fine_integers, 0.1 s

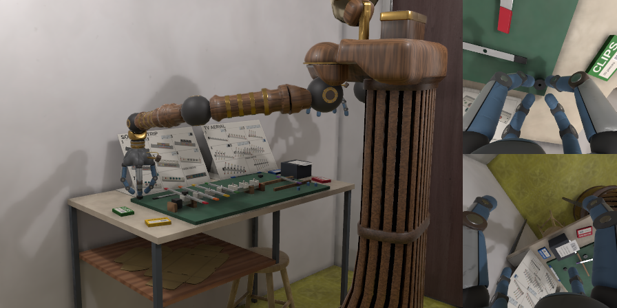R 451 -678 319, 0 0 -100, 0 100 0, 195, tips 0 -110 179, 109 0 179, 0 109 179, -109 0 179. L 839 381 56, 0 0 -100, -71 70 0, 36, tips 0 28 179, 28 0 179, 0 -28 179, -28 0 179. Base. Camera -612 1918 573, 53 -83 -17, -84 -54 0
45050,-67766,31866,-13,-31400,-29,19540,0,-10958,17893,10938,1,17899,4,10938,17899,-10939,2,17899,83896,38133,5636,12055,-28975,-4,3557,0,2766,17915,2773,30,17854,-1,-2750,17875,-2785,-3,17886,0,0,0

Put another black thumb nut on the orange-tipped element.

45051,-67769,31781,-9,-31409,-17,19540,0,-10955,17894,10935,1,17900,4,10935,17900,-10935,2,17900,83902,38143,4151,12107,-28961,-48,3594,0,2774,17915,2727,30,17868,-2,-2786,17890,-2824,-2,17887,0,-6,-1
